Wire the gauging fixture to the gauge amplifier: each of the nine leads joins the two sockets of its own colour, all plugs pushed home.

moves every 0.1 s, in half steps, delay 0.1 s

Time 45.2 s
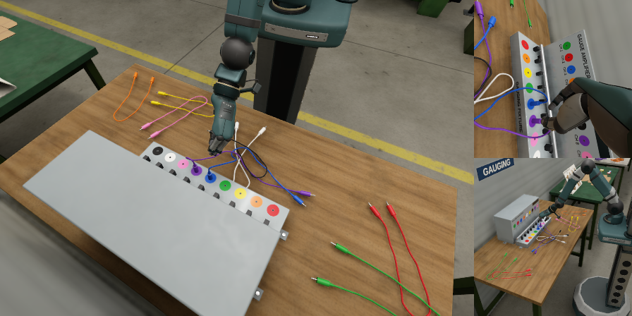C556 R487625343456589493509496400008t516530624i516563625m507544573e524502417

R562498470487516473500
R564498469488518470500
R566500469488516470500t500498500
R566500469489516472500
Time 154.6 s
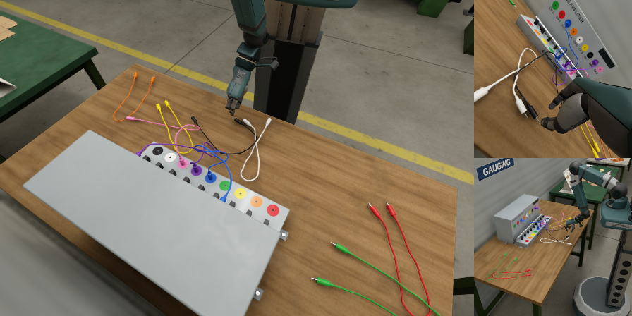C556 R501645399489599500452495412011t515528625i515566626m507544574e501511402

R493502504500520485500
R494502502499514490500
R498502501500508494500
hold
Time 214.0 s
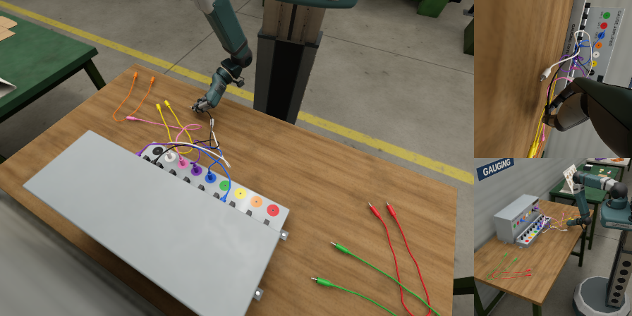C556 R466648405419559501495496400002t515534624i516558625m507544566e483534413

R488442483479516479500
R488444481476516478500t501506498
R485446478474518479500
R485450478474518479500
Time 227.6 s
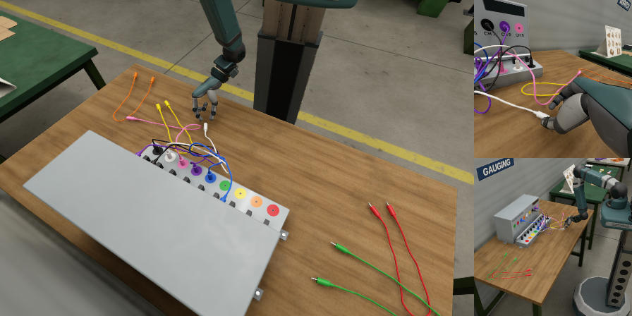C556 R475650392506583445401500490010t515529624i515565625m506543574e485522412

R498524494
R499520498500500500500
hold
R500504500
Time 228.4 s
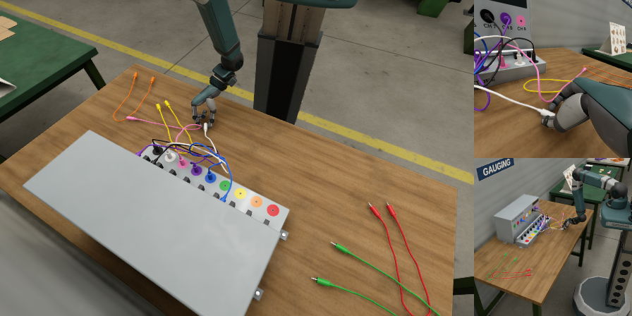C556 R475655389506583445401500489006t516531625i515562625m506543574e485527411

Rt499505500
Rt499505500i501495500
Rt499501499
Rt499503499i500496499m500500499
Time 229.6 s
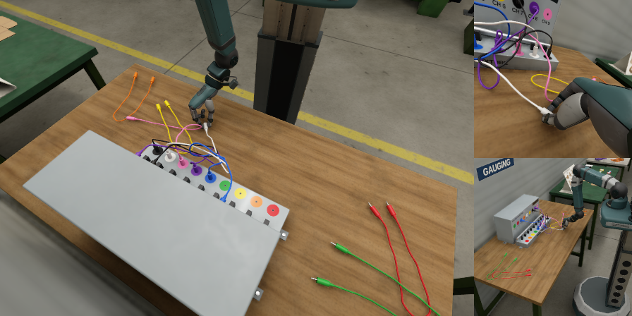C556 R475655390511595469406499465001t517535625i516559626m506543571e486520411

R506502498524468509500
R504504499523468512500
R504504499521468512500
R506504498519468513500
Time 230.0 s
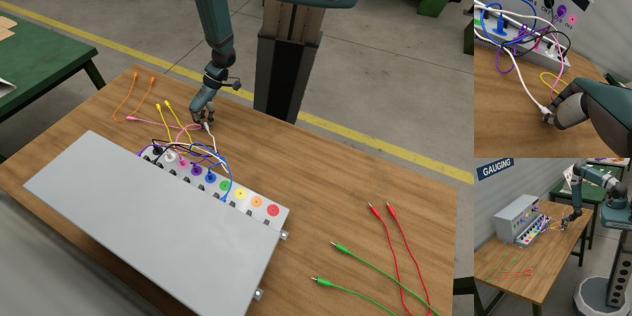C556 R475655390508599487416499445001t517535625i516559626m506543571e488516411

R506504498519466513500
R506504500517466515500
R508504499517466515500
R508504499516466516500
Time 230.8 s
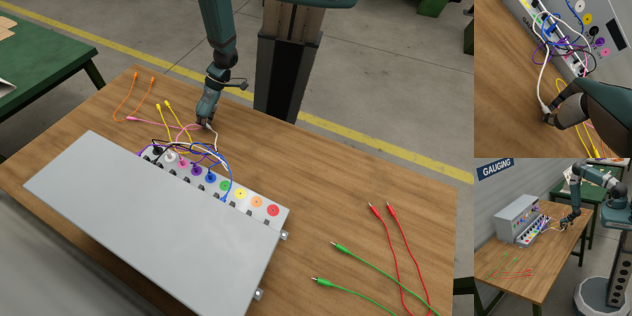C556 R476655390485598508450499413001t517535625i515560626m506543571e491515409

R509506503511468522500
R508506504512468524500t499503499i501494498m500500499
R508506504510468524500
R508508504508470525500
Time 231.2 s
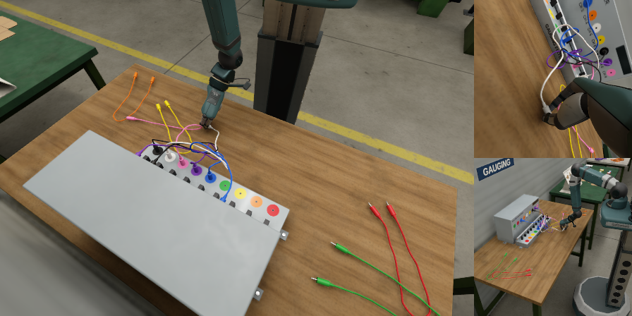C556 R477655391467594510471500404001t517536624i515560626m506544571e492516407

R508508504507470527500
R508508504505472528500
R508508504503474530500
R508508506501474531500
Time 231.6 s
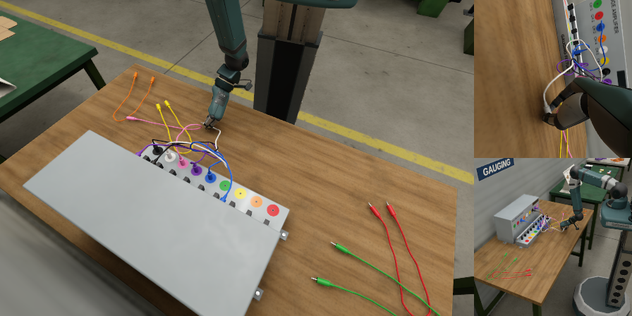C556 R477655391448585505490500400001t517536624i515561626m506544571e493521405

R508510506502476533500
R508510506500478534500
R506510506498478534500
R506510505497480537500
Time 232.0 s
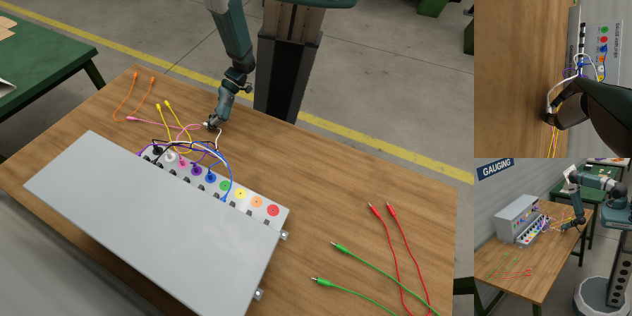C556 R478656391430571495507499400001t516537624i515561626m506544571e494529403

R506510505496484535500
R504508505496490522500
R503504503
R501502502501498502500
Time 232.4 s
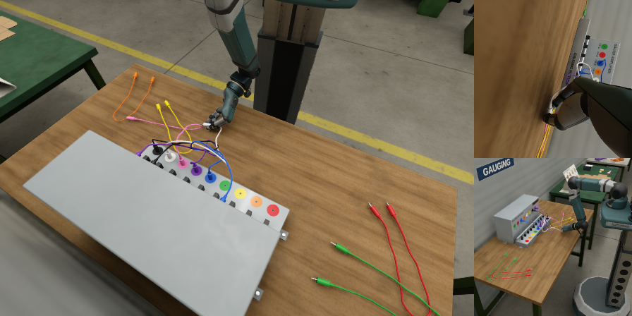C556 R478656391419557487516500401001t515536624i515561626m506544571e494540402

hold
hold
R500502500500500500500
Rt501506498i502489497
Rt501510497i503485496m500500497
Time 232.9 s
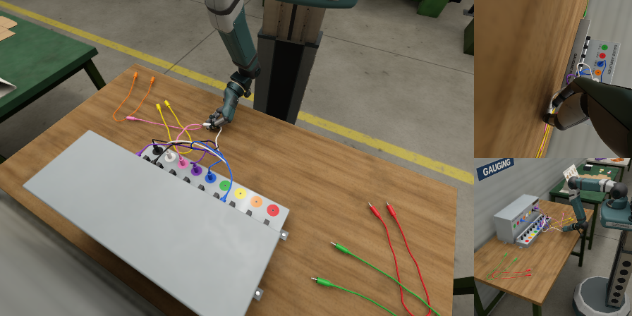C556 R478656391418556486516500401001t515536624i515561626m506544571e495540402

R500496500t501513496i503483494
R501488497m500500497
R500474494503498501500m500500497
R501460491505494503500t501509497i502489496m500500497
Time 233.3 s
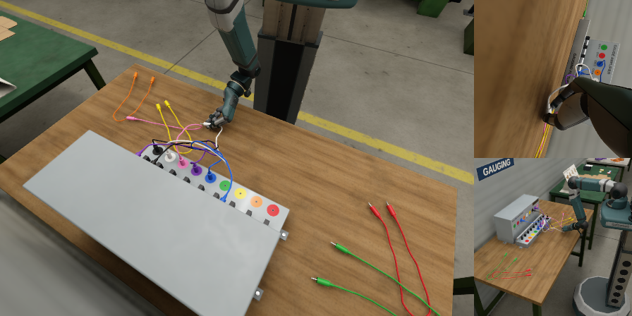C556 R478655391418556486516500401000t515536624i516559626m507544568e495539402

R500448487512492505500t501506498i501492498m500500497
R502440485516488505500m500501498
R500432479519486507500t501507498
R500424475521484508500i501493498
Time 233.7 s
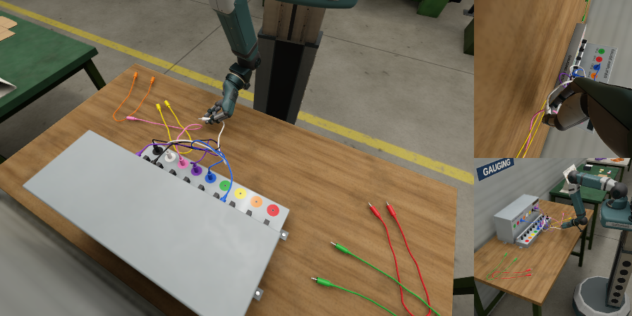C556 R478645389418555486522508403002t515535624i516558626m507544564e496526401

R502418468523480507500
R503412463523478507500
R504408461523478507500
R504408459523478507500t501509497i501491497m500500501
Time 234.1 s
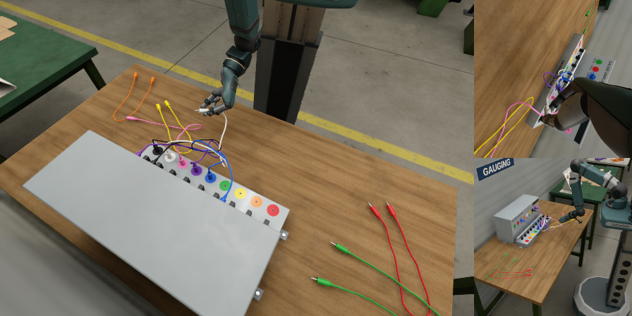C556 R479628382417553484534525409002t515534624i516558626m507545564e503503404

R503414455523478507500t501511497i501490497m499500500
R504424446521476508500t501512496i502489496m500500499
R504444434521474508500t501513496i502488496
R506464420521472508500t501514496i502486495
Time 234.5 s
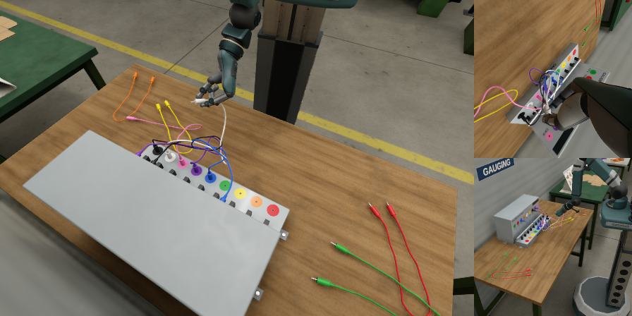C556 R480611373417551478546541421002t515535624i516558626m506545564e514481413

R507482410521472508500t502515496i502486495
R509494403521472508500
R508500399519470509500t502515495
R509500396519470509500
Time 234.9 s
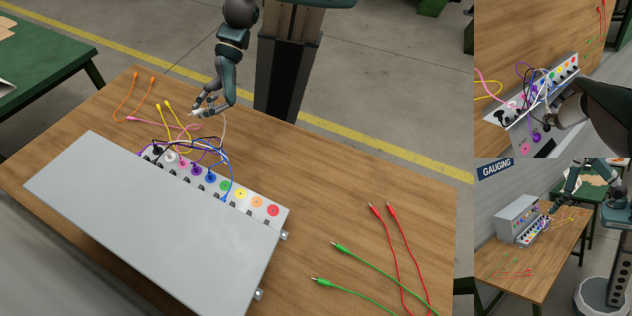C556 R481606355419550469557555439001t515535625i516558626m507545563e520478413

R510502398519472509500
R508506405519474507500
R504514415519474507500
R498524427517476507500
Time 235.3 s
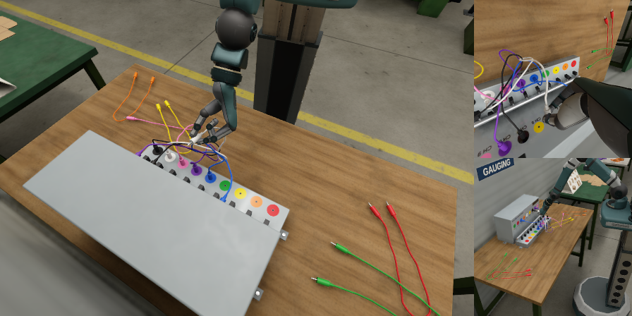C556 R482606334423550461564566460001t515535625i516558626m507545563e522484407

R493534444517480507500
R489538457514484504500
R488536470509488503500
R491530480505494503500
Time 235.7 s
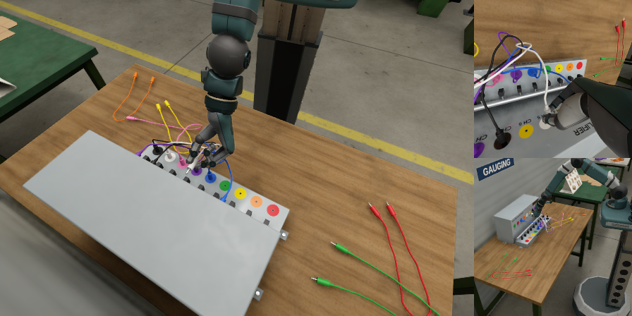C556 R480613321427552456565572478001t515535625i516558626m507545563e521494400

R494518489t502510497i502490497
R496508495t501507498i501493498
Rm500500501
R500500500500498500500
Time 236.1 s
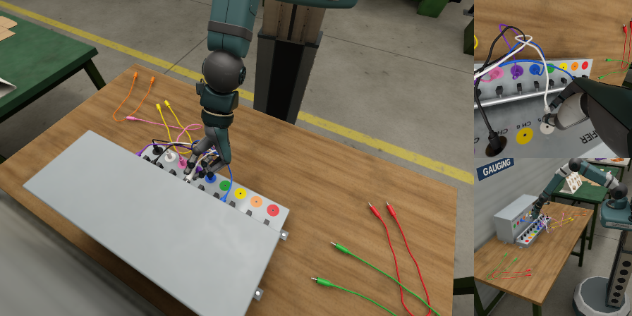C556 R479617318428553455565574482001t515535625i516558626m507545563e519499397

hold
R500500500500500500500
hold
hold
R498500494501506496500
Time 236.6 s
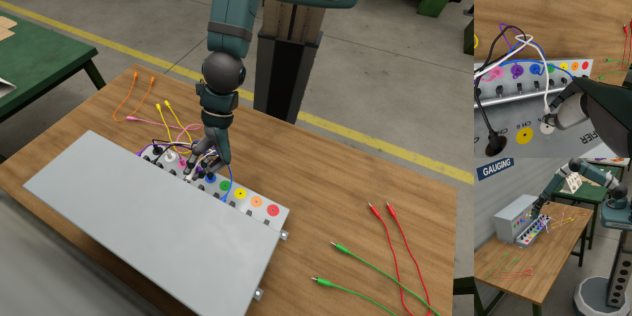C556 R479617318428553455565574482002t515535625i516558626m507545564e519499397

R497500490501514491500
R496500489503518489500
R496500489503518489500i501493498m500500502
R496500489
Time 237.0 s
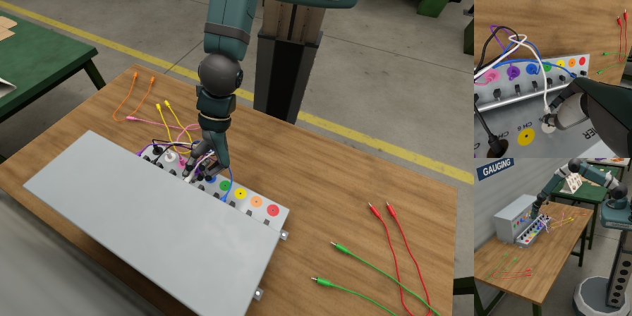C556 R478617316427558462568570476002t515535625i516558626m507545564e519501397

R497500490499504498500
R495500491
R496500493
R496500495
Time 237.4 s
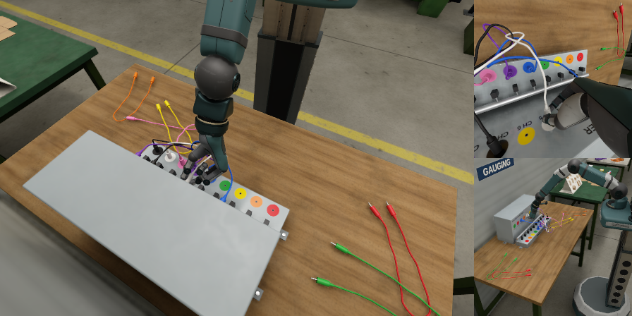C556 R477617315427559465568569474002t515535625i516558626m507545566e519503396

hold
hold
R498500494t501510497i502490497m500500499
R495498491t501514495i502485495
R492498488t501517494i503483493m500500498
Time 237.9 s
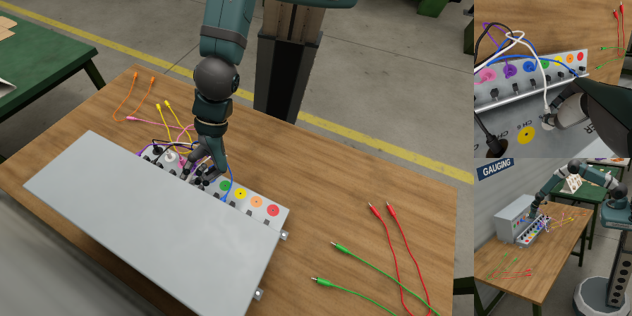C556 R477617314427559465568569474002t516535625i516558626m507545566e519503396

R492496488t500518493i503481492m500500498
R492496488t500519493i503480492
hold
Rm500500499
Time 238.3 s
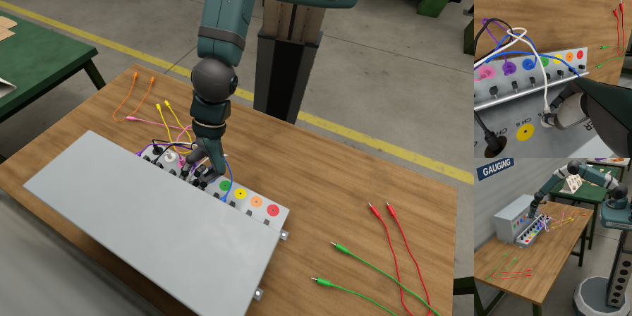C556 R476617313427559465568569475000t516536624i516558626m507545564e518504395

R496500495
R496500495498500501500t500514495i503485494
R498502501492494507500t500505499i501495499
R500506506483488514500t500499500i500501500m500500501
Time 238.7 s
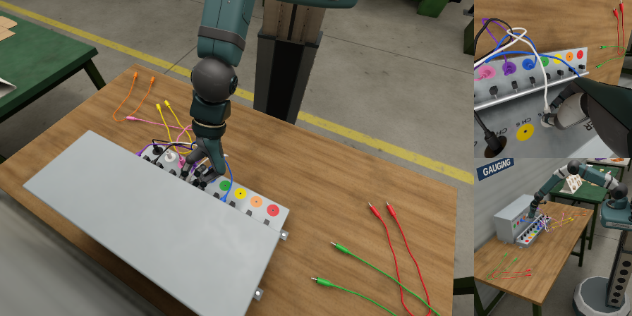C556 R476617313427559465568569474000t516536624i516558626m507545563e518504395

R501508510479484519500t500497500i499503500
R503508510479484519500
R504508511479486521500
R504508511481486521500
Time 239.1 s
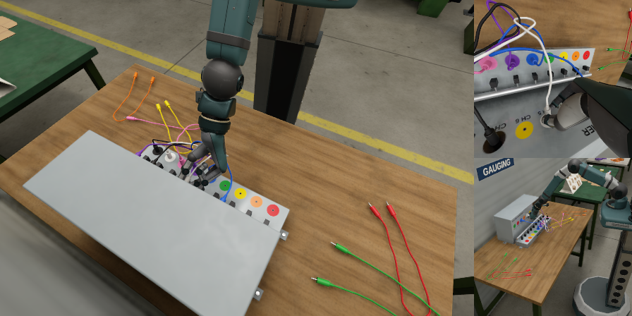C556 R476618314425545451562573471005t516533625i515560626m507545564e519502396

R501506508488492514500
hold
hold
R500500500500500500500t499506500i501494500m499499510
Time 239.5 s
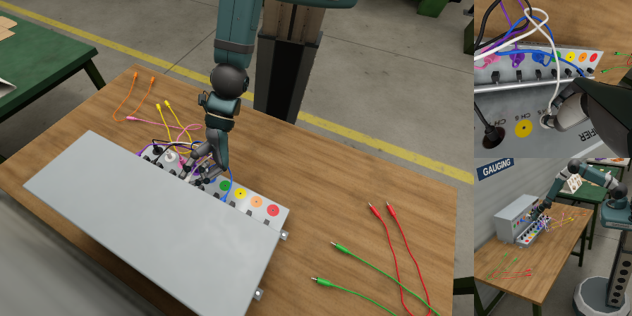C556 R477618315425533443557576468006t516532625i515561626m507545564e518503396

hold
Rt500501500i501493500
Rt501508497i501492497
Rt502521492i503480491m500500498
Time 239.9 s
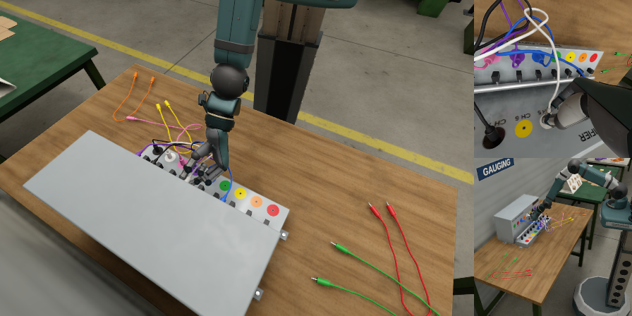C556 R477618315425533443557576468003t515534625i516559627m506544573e518503396

Rt504533485i506471484m500500497
Rt504534484i507469483
R499498498t504534484m500500497
R498494494m500500497
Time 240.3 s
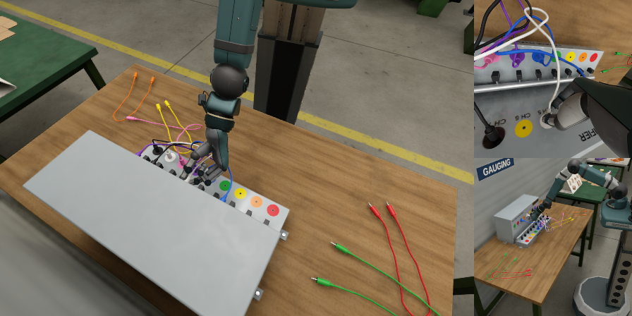C556 R477618315425533443557576468000t515535624i516556625m506544571e518503396

R494492489m500500497
R491492486m500500497
R488492483
R488492481m500500497
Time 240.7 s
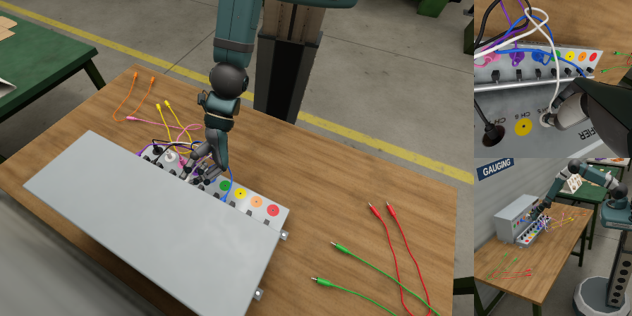C556 R476618314425533443557576469000t516535624i516556625m506544567e518503396

R485492480
R483492478i506469483m500500497
R483496478
R485498478
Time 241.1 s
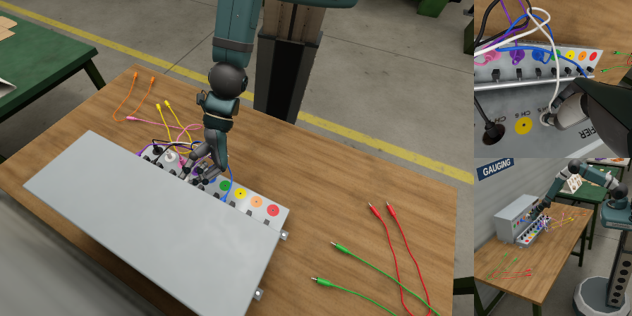C556 R476617314425534443557576469000t517535624i517556625m506544564e518503396

Rm500501499
hold
hold
hold
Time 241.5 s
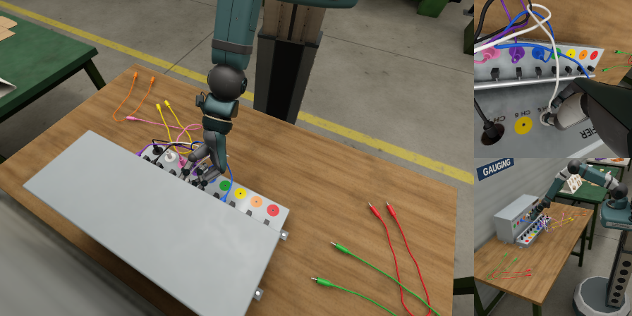C556 R476618313425534443557576469000t517536624i517557625m506545563e518504396

R493498492t501517494i502483493
R499500498t500499500i500499500
R499500498t500498500i500502500
R499500498t500496500i500504500
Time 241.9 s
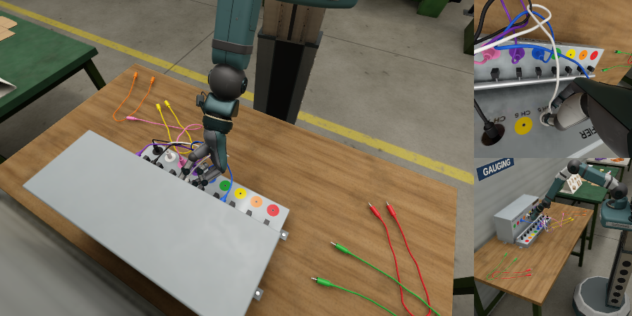C556 R476618313425533443557576468003t516534625i516558626m506545563e518504396

R506496500t500494500i500507500m500500502
R514490506500498500500t500499500i500502500m500501503
R526484515500496500500t499493500i499508500m500499506
R531478524t499495500m500500504
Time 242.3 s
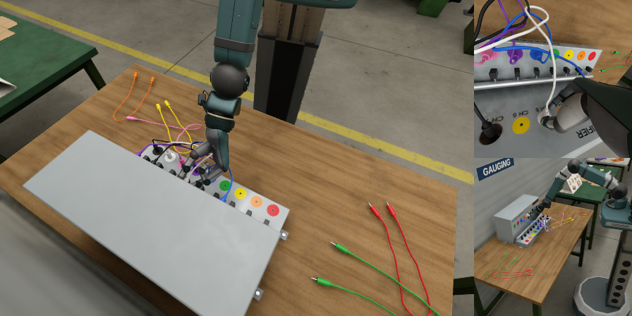C556 R478616314425533442557576469010t516530624i516563626m506546565e519502396

R531468538500498500500m500497505
R530462547500498500500m500498504
R526464548m500499504
R518472538
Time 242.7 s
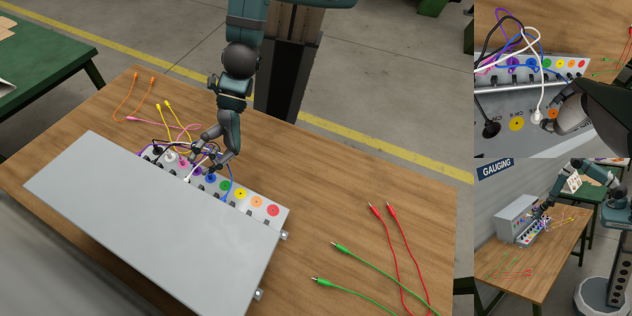C556 R484610322426533441558576470016t515525624i516569626m506543572e522493400

R507484523m500501502
hold
hold
hold
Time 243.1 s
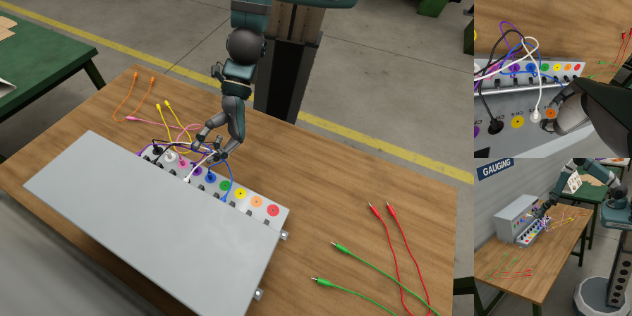C556 R486607326427533441558576470017t515525624i515569626m506544574e523488403

R497500509499504498500t500501500i500498500
R490500520498510494500t501509498i501491498m500500499
R482498531496516489500t500504500i500496500m500500501
R477498539496522487500t500511497i501489497m500500499
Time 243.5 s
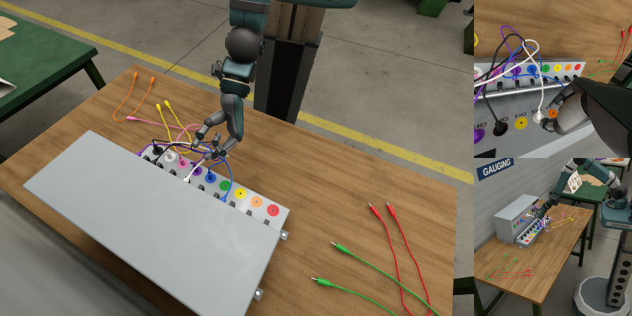C556 R485607329425534444559574467010t516529624i516565625m506544573e523488403

R473498546495526485500t499498501i499502501m500500501
R470498551495528483500
R468498552495530483500
R466496553495530483500
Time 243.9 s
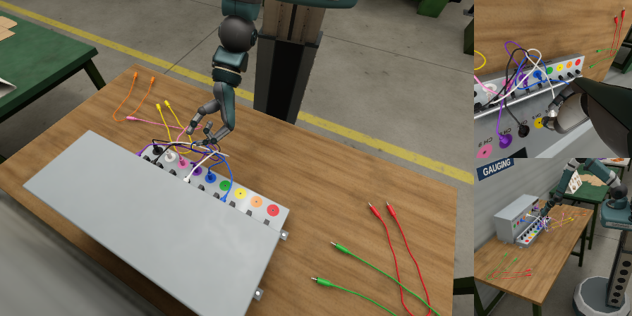C556 R480607337421540455560566455008t515530624i516564625m506544574e520485407

R467498555495530483500
R467498555493530483500
R466496553493532483500
R466498553493532483500
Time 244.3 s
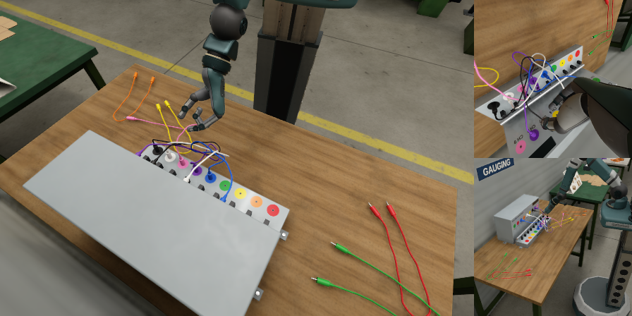C556 R473607350418550472555555437011t515528625i515565626m506544574e517482411

R466498553493532483500
R464498553491532484500
R465498555491532486500
R465498555491532486500
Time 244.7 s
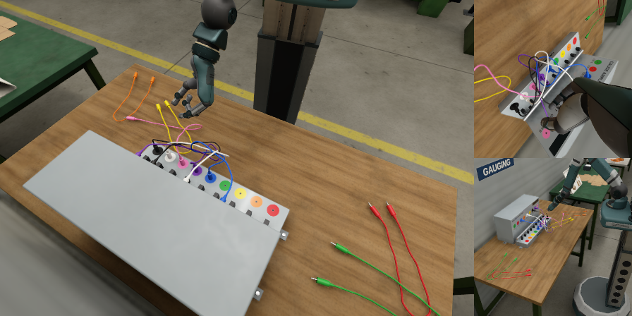C556 R466607362420558488545545423011t515528625i515565626m506544574e513479416

R464496553491534484500
R464496553491534484500
R465498555491534484500
R463498556491534486500
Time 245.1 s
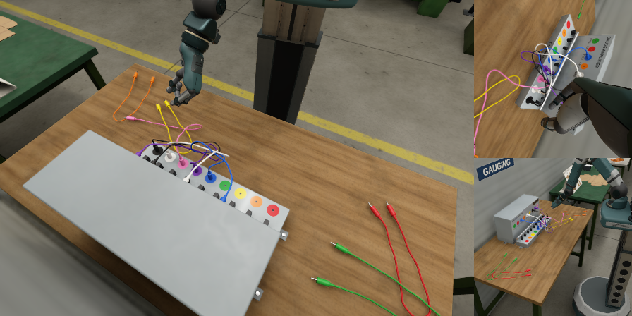C556 R460606373425566502529536411011t515528625i515565626m506544574e509477421

R463498556489536487500
R463498556489536487500
R463498556489536487500
R463500556489536487500
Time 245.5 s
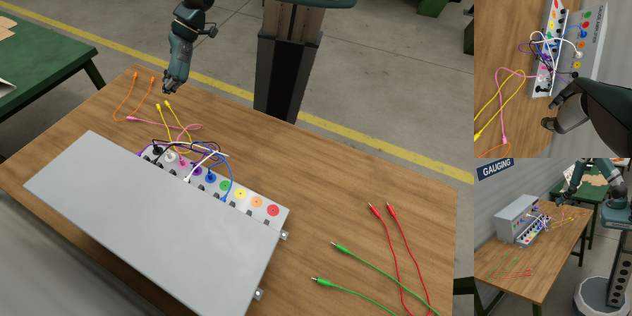C556 R453606385435574515509527404011t515528625i515565626m506544574e505476426

R465504555488536489500
R466512553488534489500
R469522548488534489500
R470532545488534487500
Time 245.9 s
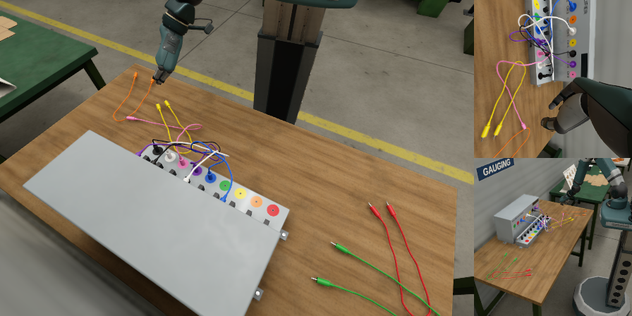C556 R447608396446581523486518403011t515528625i515565626m506544574e501475431

R473540542488534489500
R473544540486532490500
R474546538487532492500
R477548539486532490500
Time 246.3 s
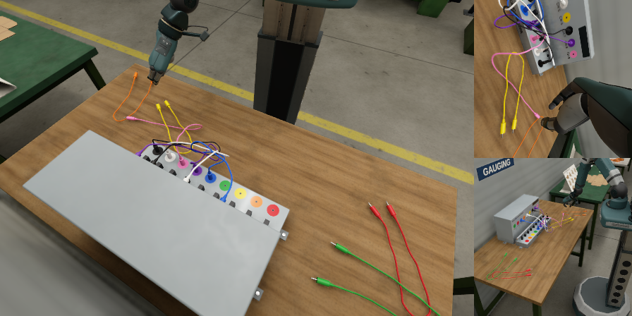C556 R442617404459588526465511407011t515528625i515565626m506544574e493481433

R475546539486532490500
R475546541486532490500
R475546539487532492500
R477548539485532492500
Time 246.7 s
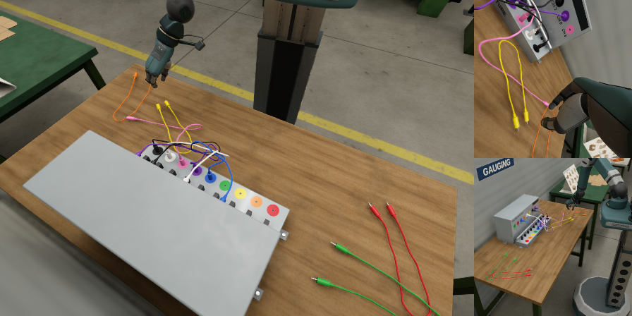C556 R438626411471592525447507416011t515528625i515565626m506544574e485489435

R478550536485532492500
R481550533485530492500
R484550524487526493500
R491550518487522493500
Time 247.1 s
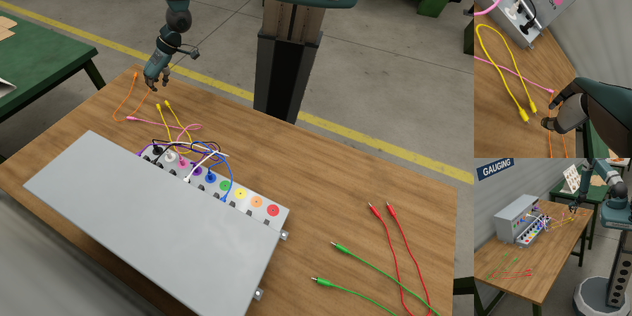C556 R434636418482596521429502429011t515528625i515565626m506544574e478498438

R496542508490518495500
R499530503492512496500
R499514503
hold
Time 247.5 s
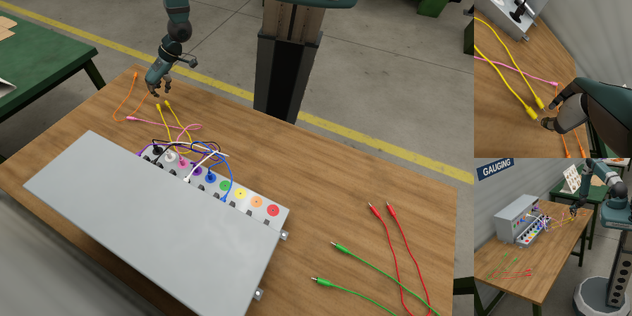C556 R433645420489598516420500439011t515528625i515565626m506544574e474506438

R500500500
hold
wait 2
R503506497
R506514492
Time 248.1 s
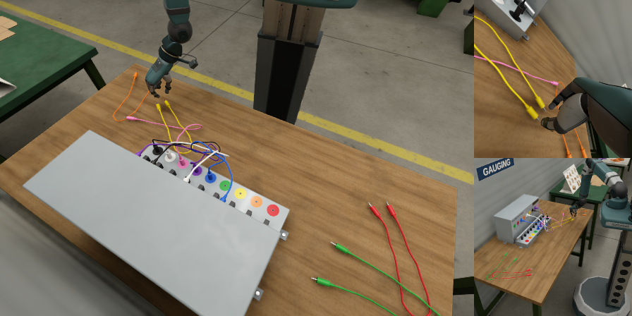C556 R433646420488598516420500439011t515528625i515565626m506544574e474506438

R509524489500498500500
R509528489500496500500
R508530491
R505530494
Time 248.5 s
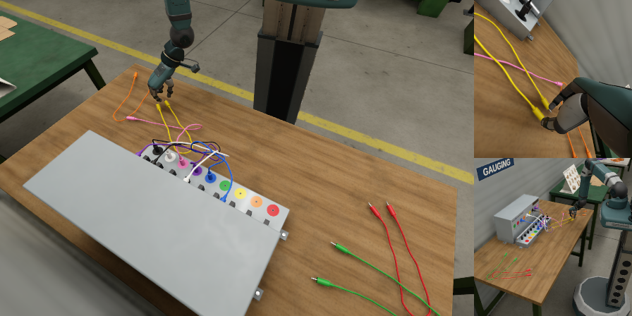C556 R434650418488598515421500438011t515528625i515565626m506544574e473510436

R501524497
R502520499
R500510500
hold
